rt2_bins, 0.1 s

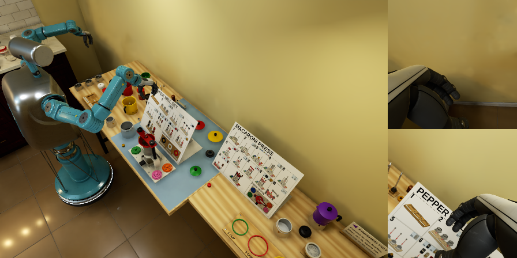R 515 -471 314, 0 -1 -100, 100 -4 0, 44, tips 15 17 124, 24 76 125, 6 76 125. L 539 477 206, 0 1 -100, -75 -66 -1, 33, tips 15 -23 124, 24 -71 125, 6 -71 125. Base. Camera 50 -1442 1199, 42 52 -75, 77 -63 0

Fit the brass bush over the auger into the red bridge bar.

0 142 140 130 128 128 120 139 128 128 128 128 128 128 128 128 128 128 128 128 128 128 128 168 128 128 128 128 128 128 128 128 128 128 128 128
